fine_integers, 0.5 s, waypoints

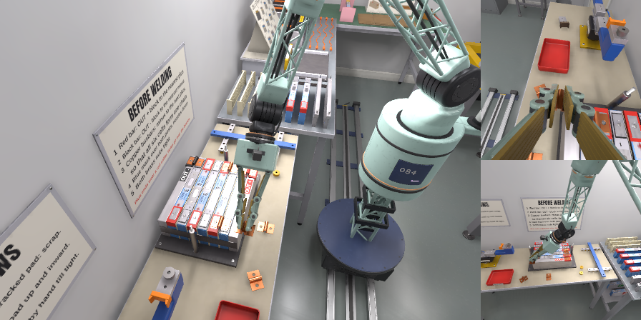R 575 -571 180, 70 -1 -72, -2 -100 -1, 12. Camera 1043 -472 904, -70 -17 -70, -24 97 0
57519,-57142,18020,29085,-362,11798,1180

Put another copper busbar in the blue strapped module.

55725,-68740,18018,29034,-179,11864,8
